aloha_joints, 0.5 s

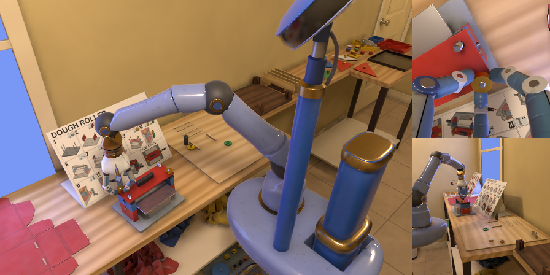R joints -52 38 -1 73 1 68 13, 406 430 130, 1 1 -100, 79 61 1, 22, tips 0 -18 146, 17 10 147, -17 9 147. Torso joints 518. Base. Camera -398 739 909, 62 -53 -58, -65 -76 -1
[-0.904, 0.655, -0.018, 1.283, 0.011, 1.193, 0.226, 0.16, 0.000, -0.018, 0.146, 0.017, 0.010, 0.147, -0.017, 0.009, 0.147, 0.518, 0.000, 0.000, 0.000]

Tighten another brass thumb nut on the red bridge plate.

[-0.920, 0.658, -0.044, 1.280, 0.027, 1.195, 0.201, 0.03, 0.000, -0.001, 0.137, -0.006, -0.004, 0.132, 0.007, -0.004, 0.132, 0.517, 0.000, 0.000, 0.000]
